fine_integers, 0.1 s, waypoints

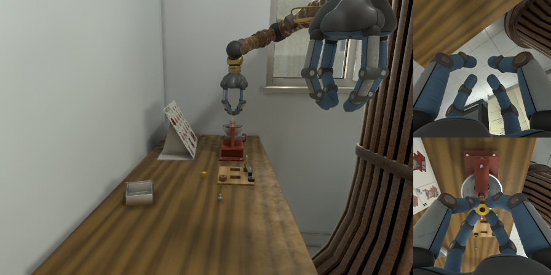R 457 -406 228, 0 0 -100, -57 82 0, 22, tips 0 -20 179, 21 0 178, 0 21 179, -21 0 179. L 413 416 367, 0 0 -100, 0 -100 0, 36, tips 0 28 179, 27 0 179, 0 -27 179, -27 0 179. Base. Camera 703 892 420, -9 -97 -24, -100 9 0
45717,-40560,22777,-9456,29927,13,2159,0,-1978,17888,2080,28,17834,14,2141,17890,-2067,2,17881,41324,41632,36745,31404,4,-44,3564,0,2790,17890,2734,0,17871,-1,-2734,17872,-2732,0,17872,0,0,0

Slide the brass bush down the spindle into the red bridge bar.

45806,-40594,22169,-9456,29933,-56,758,0,-1042,17380,900,17,17234,14,733,17160,-738,-19,17178,41289,41647,36754,31404,4,-25,3534,0,2732,17925,2730,0,17930,-1,-2728,17931,-2728,0,17931,-5,-51,-2
